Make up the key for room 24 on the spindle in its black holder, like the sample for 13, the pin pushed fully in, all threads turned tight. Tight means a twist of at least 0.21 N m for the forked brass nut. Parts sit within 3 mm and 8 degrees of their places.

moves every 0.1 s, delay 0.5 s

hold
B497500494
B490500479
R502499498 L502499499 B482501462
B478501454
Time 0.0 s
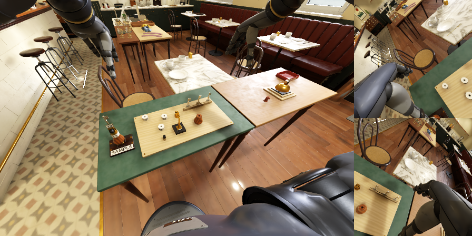C548 R557542360500600500470500595096t515488623i521606624m504606625r487607622l472604602e617507276 L452541339500600500530500405096t515512623i521394624m504394625r487393622l472396602e396519272

B480501459
B487500475
hold
R493502505 L493503504
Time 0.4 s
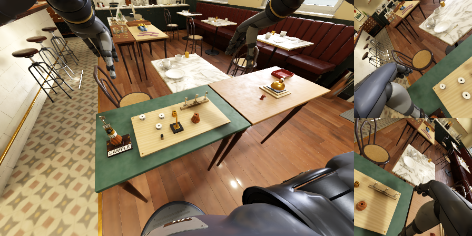C548 R558542360501600499470501595096t515488623i521606624m504606625r487607622l472604602e618507275 L452541339500600500530499405096t515512623i521394624m504394625r487393622l472396602e398519271

hold
hold
hold
hold
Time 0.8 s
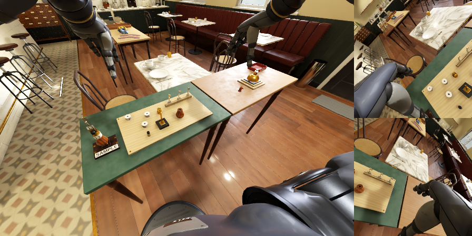C548 R557542360499600500470499595096t515488623i521606624m504606625r487607622l472604602e615507278 L452540339499600500530501405096t515512623i521394624m504394625r487393622l472396602e395519273

hold
hold
hold
Ri501500500r500494501l500499500
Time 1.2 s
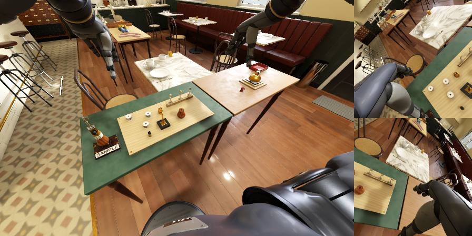C548 R557542360500600500470500595096t515488623i521606624m504606625r487607622l472604602e617507276 L452541339500600500530500405096t515512623i521394624m504394625r487393622l472396602e397519272

Ri502500500m501500500r500467498l502482507
Rm502500500r502439474l505451500
Ri502500500m502500500r502446453l507438474
Rr504471452l505458454
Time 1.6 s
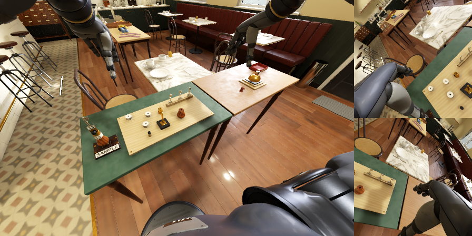C548 R557542360500600500470500595096t515488623i521606624m504606625r487607622l472604602e617507276 L452541339500600500530500405096t515512623i521394624m504394625r487393622l472396602e397519272

Rr502495472
Rr500499489l501500481
Rr500500495l501500493
L496500497
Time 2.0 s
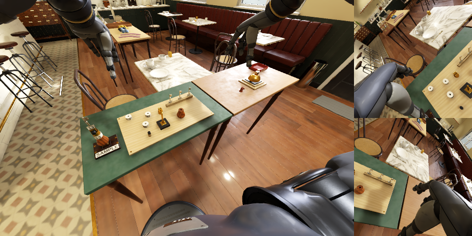C548 R557542360500600500470500595096t515488623i523605624m506606625r489546596l475553601e617507276 L452541339500600500530500405096t515512623i521394624m504394625r487393622l472396602e397519272

L490500490
L481500482
L473499475
L469499472
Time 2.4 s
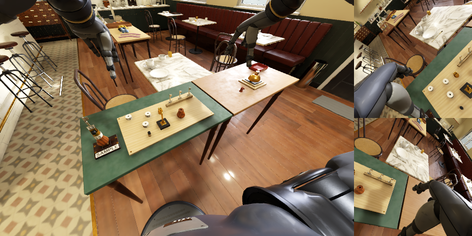C548 R557542360500600500470500595096t515488623i524605624m506606625r490540568l479539562e617507277 L452541339500600500530500405096t515512623i521394624m504394625r487393622l472396602e396519272

L469500472
L473500475
L478500479e483504476
L483500484
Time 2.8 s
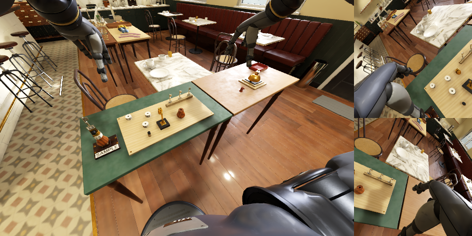C548 R557542360500600500470500595096t515488623i524605624m506606625r490540566l479539560e617507276 L445541332500600500530500405096t515512623i521394624m504394625r487393622l472396602e389521265

L487500488
L492500493
L497500497
hold
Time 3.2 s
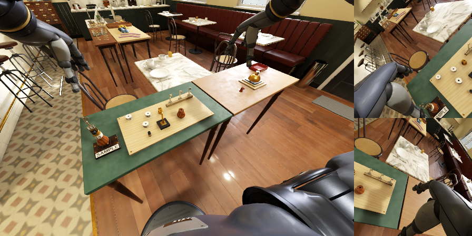C548 R557542360500600500470500595096t515488623i524605624m506606625r490540566l479539560e617507277 L433541321500600500530500405096t515512623i521394624m504394625r487393622l472396602e379524254

hold
hold
R509503500
R521507501
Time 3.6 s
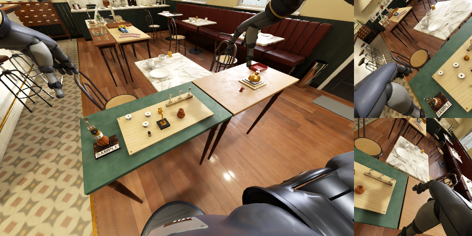C548 R557542360500600500470500595096t515488623i524605624m506606625r490540566l479539560e617507277 L429541317500600500530500405096t515512623i521394624m504394625r487393622l472396602e377526250

R532512502
R540514503
R544516503
R546516502
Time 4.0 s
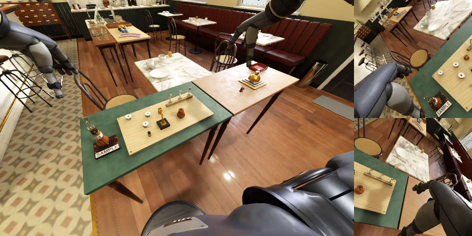C548 R559543360500600500470500595096t515488623i524605624m506606625r490540566l479539560e618508276 L429541317500600500530500405096t515512623i521394624m504394625r487393622l472396602e377526250

R546517502 L499500500
R546517502
R541515502
R534512503e497568525
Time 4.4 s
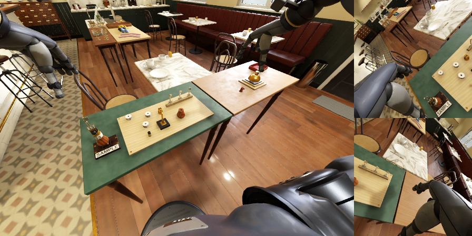C548 R573548361500600500470500595096t515488623i524605624m506606625r490540566l479539560e624517274 L429541317500600500530500405096t515512623i521394624m504394625r487393622l472396602e376526250

R531511502e490562526
R534514502
R536514500
R532511499
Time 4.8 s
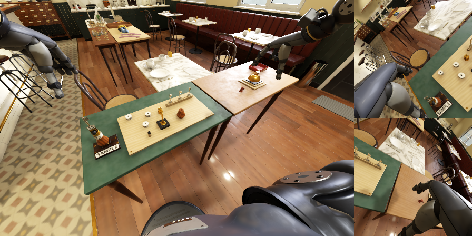C548 R595556362499600500470500595096t515488623i524605624m506606625r490540566l479539560e632545275 L429541317500600500530500405096t515512623i521394624m504394625r487393622l472396602e376526250

R526508500
R519506501
R513504501
R507502500
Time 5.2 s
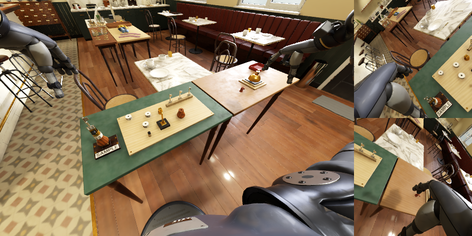C548 R608561363499600500470500595096t515488623i524605624m506606625r490540566l479539560e629563282 L429541317500600500530500405096t515512623i521394624m504394625r487393622l472396602e377526249

hold
hold
hold
hold
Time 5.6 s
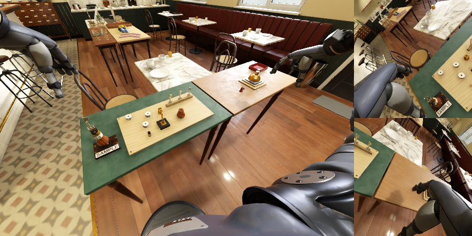C548 R618564363500600500470500595096t515488623i524605624m506606625r490540566l479539560e627568283 L429541317500600500530500405096t515512623i521394624m504394625r487393622l472396602e376526250

R499501501
R496504502499501501500
R492507503498502502500e498504503
R487510504497503502500e496506506
R483513506496503502500e495506507
R479515508495504503500e494506509
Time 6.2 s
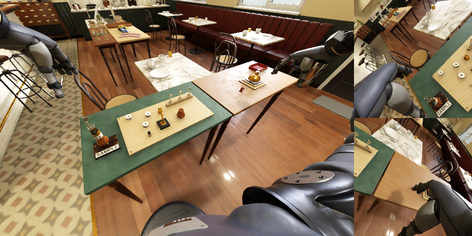C548 R619565363500600500470500595096t515488623i524605624m506606625r490540566l479539560e628569283 L429541317500600500530500405096t515512623i521394624m504394625r487393622l472396602e377526250

R473517509495505504500e492509511
R468519509494505504500e491509512
R463520510494505503500
R458519510494505503500
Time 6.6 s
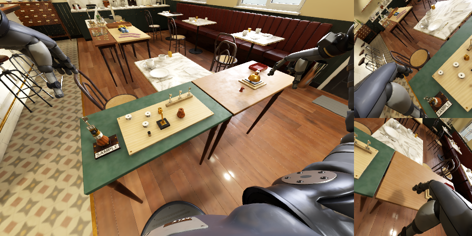C548 R615567365498600497473502596096t515488623i524605624m506606625r490540566l479539560e627570284 L429541317500600500530500405096t515512623i521394624m504394625r487393622l472396602e377526250

R453519510494506502500e486507518
R449517509494506502500e485504519
R446515508495505501500e483504520
R442514506496505500500e481503521
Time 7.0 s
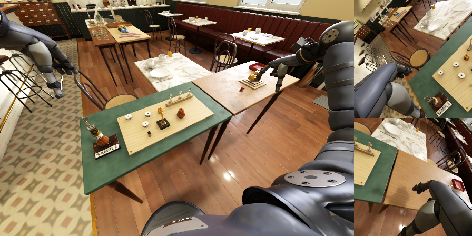C548 R604575368492599489479509597096t515488623i524605624m506606625r490540566l479539560e623573288 L429541317500600500530500405096t515512623i521394624m504394625r487393622l472396602e377526250

R441512503497505499500e480500522
R441509501499505499500e480496522
R441507498500505498500e480495521
R443506496501505498500e479492521
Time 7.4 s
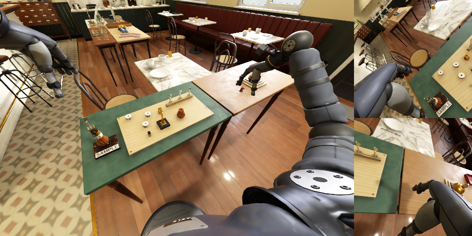C548 R583583372488597480487518597096t515488623i524605624m506606625r490540566l479539560e617576296 L429541317500600500530500405096t515512623i521394624m504394625r487393622l472396602e377526250

R446505494502504497500e479490520
R449504492503504497500e477488520
R454503491504504497500e478487518
R459502490505504496500e480485516
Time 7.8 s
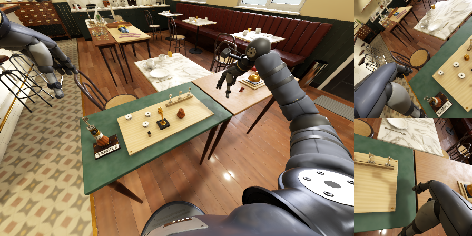C548 R554589374488596477496523597096t515488623i524605624m506606625r490540566l479539560e606575309 L429541317500600500530500405096t515512623i521394624m504394625r487393622l472396602e377526250

R465502490506504496500e482483514
R470502491506503497500e483482512
R474502491506503498500e484484510
R479502492505502498500e487486508
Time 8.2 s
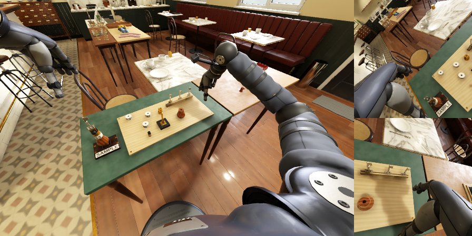C548 R530591371491598481503520598096t515488623i524605624m506606625r490540566l479539560e596570317 L429541317500600500530500405096t515512623i521394624m504394625r487393622l472396602e377526250

R484501493505502498500e490488506
R487501494505502498500e491489505
R490501496504501498500e492491504
R494500497503501499500e496492502
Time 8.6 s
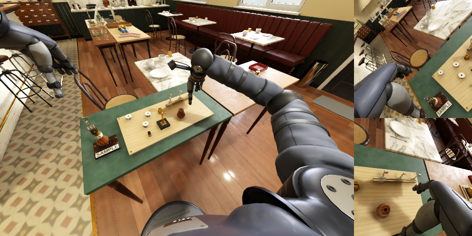C548 R516592367496599490510510599096t515488623i524605624m506606625r490540566l479539560e589563323 L429541317500600500530500405096t515512623i521394624m504394625r487393622l472396602e377526250

R497500498e498495501
Re498497501
hold
hold
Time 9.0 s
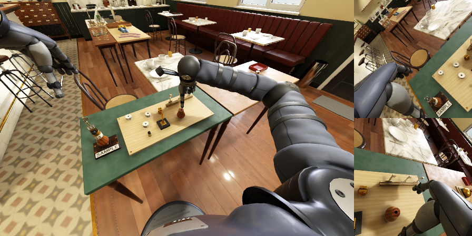C548 R509593365499600498513502599096t515488623i524605624m506606625r490540566l479539560e584558325 L429541317500600500530500405096t515512623i521394624m504394625r487393622l472396602e377526250

hold
R500502500t500501500i500499500m500499500
R500509500t500509501i500488501m500491500
R500518499t500511501i500485501m500488500
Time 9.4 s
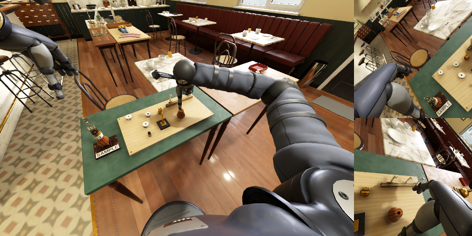C548 R507593364500600500514500599096t515488623i524605624m506606625r490540566l479539560e583556326 L429541317500600500530500405096t515512623i521394624m504394625r487393622l472396602e377525250

R500523499t500514501i500487500m500488500
R500523500t500512500i500488500m500488500
R500519500t500512500i500488500m500488500
R500514500t500513500i500488500m500488500
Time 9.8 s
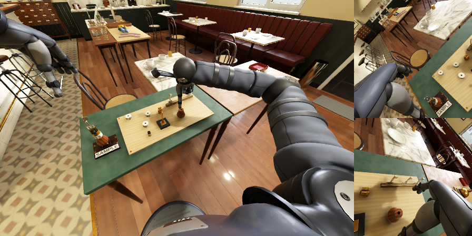C548 R507593364500600500514500599096t515489623i524604625m506606625r490540566l479539560e583557326 L429540317500600500530500405096t515512623i521394624m504394625r487393622l472396602e377525250

R500507500t500513500i500495500m500488500
Ri500495500m500495500
Rt500502500i500496500m500495500
Rt500498500i500499500m500499500
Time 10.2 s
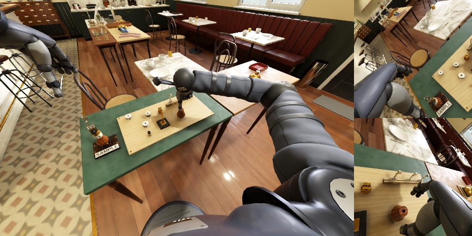C548 R507602364500600500514500599071t515504624i524587625m506591625r490540566l479539560e584560325 L429540317500600500530500405096t515512623i521394624m504394625r487393622l472396602e377525250

Rt500506499i499497499m500495499r500500499l500500499
R500504499t500500499i500499500m500499500r499500500l500501500
R501510499t500507499i500496500m500496499r500500499l500500499
R501513499t500503500m500496500r500500501l500500501
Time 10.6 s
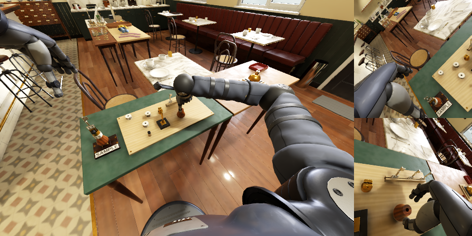C548 R507606364500600500514500599044t515518624i524577625m506577625r490540566l479539560e584562325 L429540317500600500530500405096t515512623i521394624m504394625r487393622l472396602e377525250

R501510500t500503501i500496500
R500507500t500502501i500496500m500496501
R500505500t500503500i500496500m500496500
R500503499t500504500i500496500m500495500
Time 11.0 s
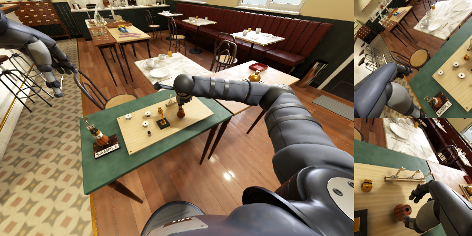C548 R507606364500600500514500599037t515521624i523573625m506574625r490540566l479539559e584563325 L429540317500600500530500405096t515512623i521394624m504394625r487393622l472396602e377525250

Rt500504500i500496500m500495500l500500499
Rt500499500i500501500m500498500
Rt500504499i500498499m500499499r500500499
Rt501510497i499496499m500497498r500500497l501501498
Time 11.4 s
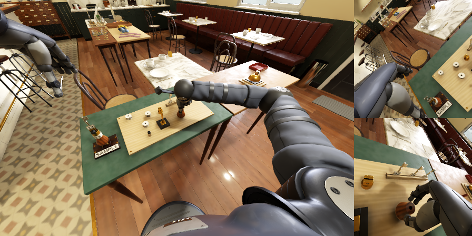C548 R508611364500600500514500599029t515524624i524568625m506569625r490540566l478539560e584565324 L429540317500600500530500405096t515512623i521394624m504394625r487393622l472396602e377525250

Rt501512497i499495499l501501497
Rt501510498m500496499r500500497
R499494500r500500497l501500498
R498486499t500508498r500500497l500500498
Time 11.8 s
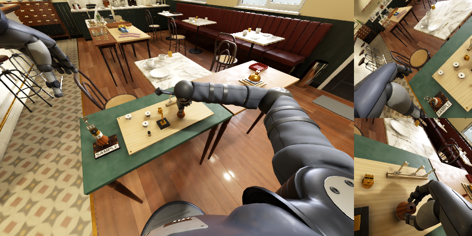C548 R508612364500600500514500599026t515525625i524566625m506565625r490540566l478539559e584565324 L429540317500600500530500405096t515512623i521394624m504394625r487393622l472396602e377525250

R494476497r500500497l500500498e493486504
R489468493
R482464488r500501497l500501498
R476465485
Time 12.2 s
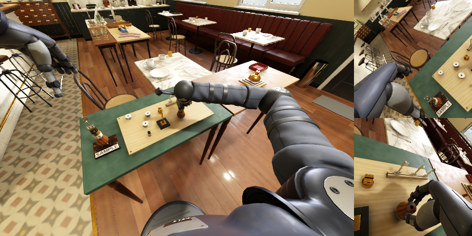C548 R508612364500600500514500599023t515528624i524566625m506565625r490540563l479540557e584565324 L429540317500600500530500405096t515512623i521394624m504394625r487393622l472396602e377525250

R472467484t501510497i499494498m500495498r500501498l500501498e472480509
R471471483t501512497i499493498m500494498r500501498l500501498e471468507 Le500500500
R473476483t501513497e474462504
R476481484r500501499e477464501
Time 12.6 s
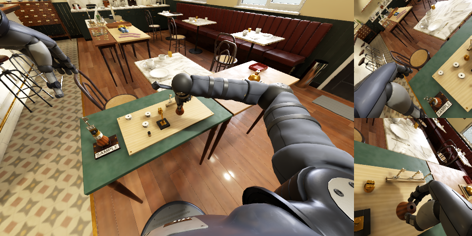C548 R504601362500600500514500599023t515528624i524566625m506565625r490540560l479540554e580559327 L429541317500600500530500405096t515512623i521394624m504394625r487393622l472396602e376526250

R480488487t500510498i500495499m500496499r499501499e479475500
R483495490t500508498e483485500
R490503494r500501499e490492500
R496507498m500496498e496494499
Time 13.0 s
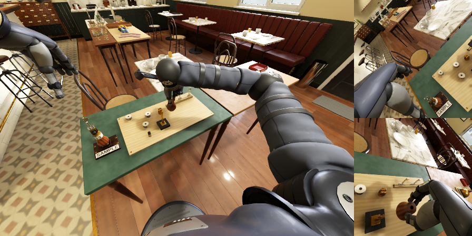C548 R493589355500600500514500599023t515528624i523566625m506565625r490541557l478541552e570551329 L429541317500600500530500405096t515512623i521394624m504394625r487393622l472396602e377526250

R500506499
hold
R500500500
hold
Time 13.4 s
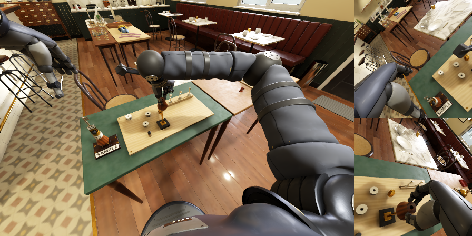C548 R483583349500600500514500599023t515528624i524566625m506565625r490542556l478542551e561539330 L429541317500600500530500405096t515512623i521394624m504394625r487393622l472396602e377526250

hold
R500502500
R501504500500500501500
R501505501
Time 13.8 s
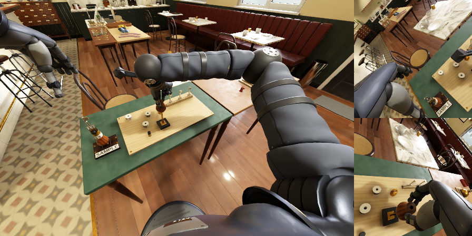C548 R483585349500600500514500599023t515527624i524565625m506565625r490543556l478542551e561538330 L429541317500600500530500405096t515512623i521394624m504394625r487393622l472396602e377525250

R501505501501500501500
R500504500
R500503500
R500502500t502509498
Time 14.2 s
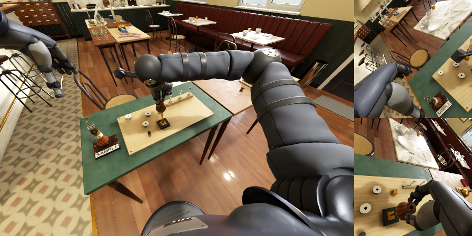C548 R483585349500600500514500599023t515527624i524565625m506565625r490543556l478542551e561538330 L429541317500600500530500405096t515512623i521394624m504394625r487393622l472396602e377525250

hold
hold
R500509499
R500518499
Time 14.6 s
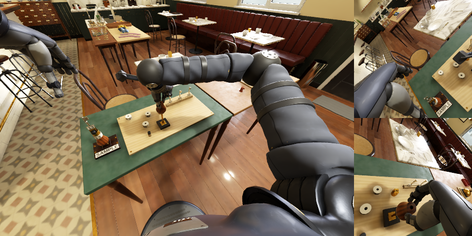C548 R483588349498600501514500599023t515527624i524565625m506565625r490543556l478542551e561540330 L429541317500600500530500405096t515512623i521394624m504394625r487393622l472396602e377525250

R500523500
R500524500
R500524500e498510501
R500523500e499509501
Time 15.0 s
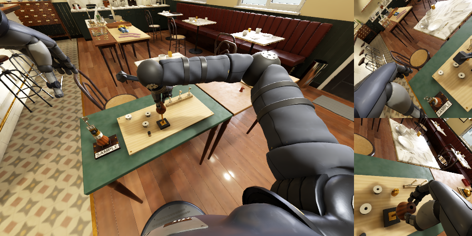C548 R483588349498600501514499599023t516527624i524566625m506565625r490543556l478542551e561540330 L429541317500600500530500405096t515512623i521394624m504394625r487393622l472396602e377526250

R500519500e500509501
R500514500e499507500
R500510500
R500507500t500507498i499496499m500498499
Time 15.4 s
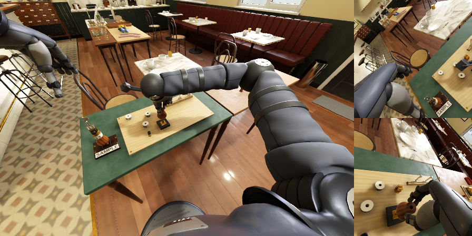C548 R483600349498600501514500599023t516527624i524566625m506565625r490543556l478542551e561546331 L429541317500600500530500405096t515512623i521394624m504394625r487393622l472396602e377526250

R500503500t500502500i500499500m500499500
Rt500499500i500501500m500501500
Rt500498500i500502500m500502500
Rt500497500i500504500m500503500
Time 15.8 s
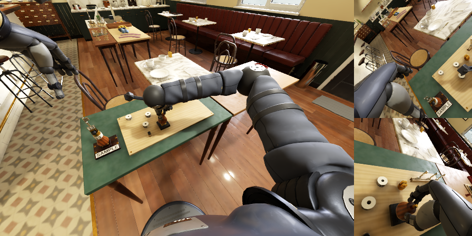C548 R483607349498600501514500599023t516527624i524566625m506565625r490543556l478542551e561549331 L429540317500600500530500405096t515512623i521394624m504394625r487393622l472396602e377525250

Rt500496500i500504500m500504500
Rt500496500i500505500m500506500r500498504l501498502
Rt500497500r500499504l500499503
Rr500498507l500498506
R500492500t500498500i500502500m500502500l500500504 L494500496
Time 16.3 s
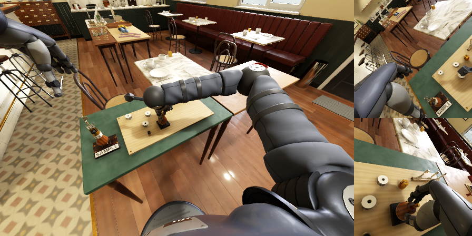C548 R483607349498600501514500599027t515525624i524567625m506567625r490543556l478542551e561550331 L429540317500600500530500405096t515512623i521394624m504394625r487393622l472396602e377525250

R500482500r500500504 L487500491
R497472500500496500500r500500502l501500502 L483500487
R493467500500491499500t500499500r500500502l500500502 L481499487e490503481
R481469504500488499500r500500502 L484499489
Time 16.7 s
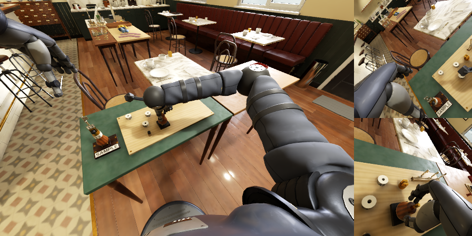C548 R483608349498600501514500599037t515521624i524573625m506573625r490541559l478540554e561550331 L429540317500600500530500405096t515512623i521394624m504394625r487393622l472396602e377525250

R467475509500486500500l500500501 L489500492
R457490511499485500500r500500501l501499501 L494501496
R452504512500484500500e468502500
R452515511501484500500e466507499
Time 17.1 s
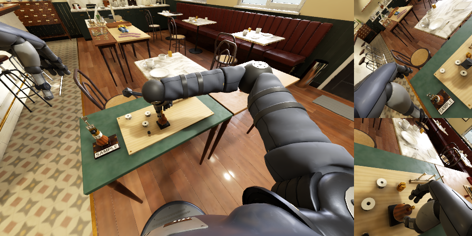C548 R482599349498600501509500600040t515520624i524574625m506574625r490541564l478540558e561544331 L423540313500600500530500405096t515512623i521394624m504394625r487393622l472396602e373527243

R455521511501485500500e467513498
R457524510500485500500e469515496
R459527509500485500500 Le500500500
R464526508501487501500
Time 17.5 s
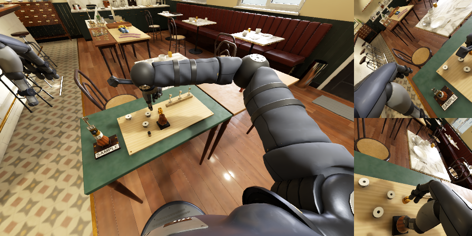C548 R467592353499600499488501599040t515519624i524574625m506574625r490540566l479539559e550543331 L419541311500600500530500405096t515512623i521394624m504394625r487393622l472396602e371529240

R470524507501488501500
R478523505500490500500
R484520504501493500500
R491517503501496501500
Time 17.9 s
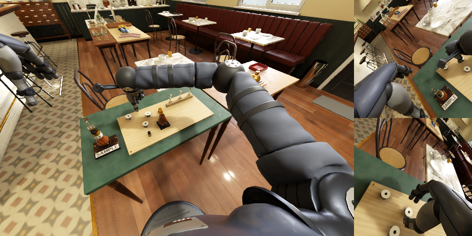C548 R449598357500600500467501595040t515519624i524574625m506574625r490540566l479539560e539546330 L419540311500600500530500405096t515512623i521394624m504394625r487393622l472396602e371529240

R497513501500498501500
R500508500
hold
hold
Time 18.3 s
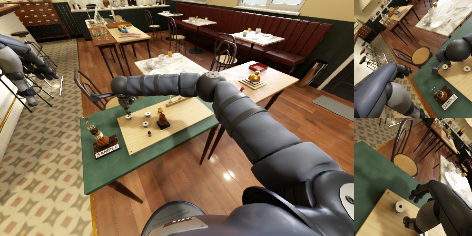C548 R435611361501600500450501586040t515519624i524574625m506574625r490540566l479539560e526555327 L419541311500600500530500405096t515512623i521394624m504394625r487393622l472396602e371529240

R501506500
R501513500t500504500i500496500m500497500
R501514500t500505500i500495500m500496500
R500510500i500495500m500496500
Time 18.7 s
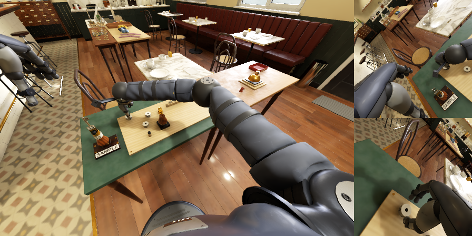C548 R433615361500600500447500585040t515519624i524574625m506574625r490540566l479539560e526557326 L419541311500600500530500405096t515512623i521394624m504394625r487393622l472396602e371529240

R500507500t500504500i500495500m500496500
R500505500t500503500i500495500m500496500
Rt500504500i500495500m500496500
Rt500499500i499500500m500496500
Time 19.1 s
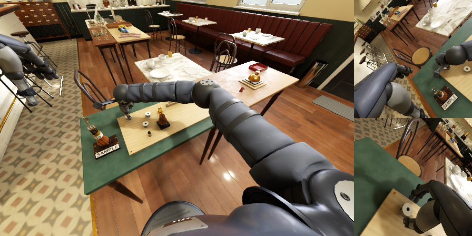C548 R433618361500600500447500585039t515520624i524573625m506574625r490540566l479539560e526559326 L419541311500600500530500405096t515512623i521394624m504394625r487393622l472396602e371529240

Rm500496500
Rt500506499i499496499m500499500r500500499
Rt501513498i499493499m500498499r500500497l500500498
Rt500510498i500495499m500500499l501500497
